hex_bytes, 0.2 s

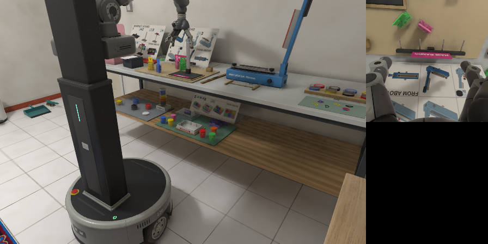R -12 262 1823, -1 100 -1, -78 0 63, 148, tips 0 -87 175, 30 124 157, 0 84 178, -30 122 159. Base. Camera 1211, -1 43 90, 100 2 0

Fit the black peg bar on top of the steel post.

7688AF92E80080080007A800800800800800800800800800800800800800800800
